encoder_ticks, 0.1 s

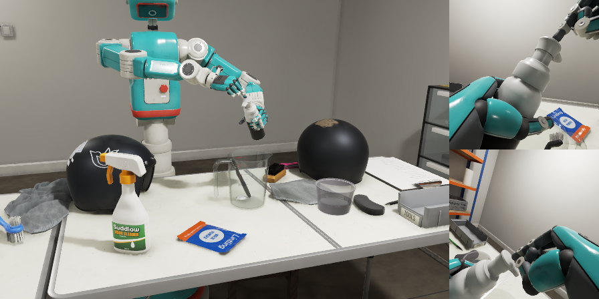R joints 88 -10 -89 44 63 -15 58, 475 190 307, 14 69 -71, 86 27 44, 0, tips 14 29 53, 12 30 82, 4 29 49, -7 27 43, -15 26 40. L joints 29 55 -33 90 50 -9 72, 460 212 226, 53 -72 -45, -85 -49 -21, 22, tips 17 -7 83, 16 -49 83, 3 -29 74, -7 -27 72, -18 -30 68. Torso joints 352. Camera 1495 -176 468, -92 28 -28, 29 96 0
3053,1931,1032,2545,2766,1878,2705,0,14,29,53,12,30,82,4,29,49,-7,27,43,-15,26,40,2381,2673,1671,3071,2617,1941,2862,22,17,-7,83,16,-49,83,3,-29,74,-7,-27,72,-18,-30,68,352

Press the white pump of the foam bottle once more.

3051,1869,1045,2417,3007,1893,2442,0,15,29,53,11,32,82,4,29,49,-6,26,43,-15,26,40,2381,2674,1671,3072,2617,1939,2863,7,12,-25,82,16,-45,83,3,-20,62,-6,-17,61,-12,-20,61,352
